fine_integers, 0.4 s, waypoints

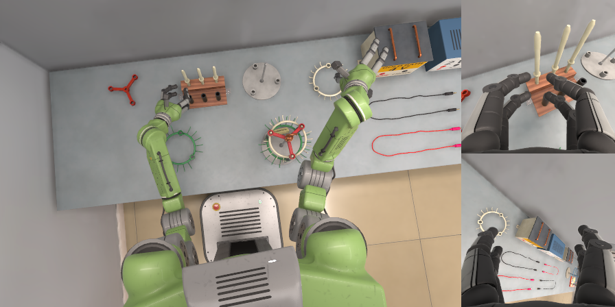R 561 -416 398, 66 -42 -62, 34 -57 75, 126, tips 18 -74 147, 18 74 147, -18 74 147, -18 -74 147. L 622 169 142, 75 -35 -57, -42 -91 0, 24, tips 18 20 147, 18 -20 147, -18 -20 147, -18 20 147. Base. Camera 236 -5 1345, 11 1 -99, -12 -99 -2
56148,-41607,39764,21937,8048,6921,12610,1843,-7386,14667,1842,7371,14671,-1842,7371,14671,-1842,-7367,14672,62189,16893,14215,25520,-5638,13449,2434,1842,2045,14659,1842,-1989,14668,-1842,-2010,14677,-1842,2005,14676,0,0,0

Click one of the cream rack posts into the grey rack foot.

56177,-41609,39730,21939,8050,6920,12610,1843,-7381,14669,1842,7362,14675,-1842,7362,14675,-1842,-7362,14675,65305,15732,13917,25420,-5751,13522,2476,1842,2055,14658,1842,-2023,14677,-1842,-2045,14687,-1842,2039,14686,6,5,2
